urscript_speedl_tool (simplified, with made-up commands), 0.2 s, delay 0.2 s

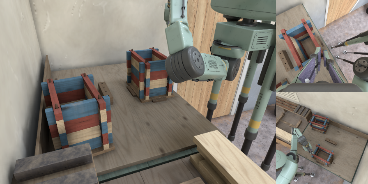R 164 198 946, 6 91 41, 99 0 -16, 7. Base. Camera 1340, 1 47 88, 100 -1 0

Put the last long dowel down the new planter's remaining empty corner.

speedl(in_tool([-0.056, 0.000, 0.126, 0.00, 0.00, 0.00]), a=5)
rq_move(255)
set_base([0.000, 0.000, 0.00])
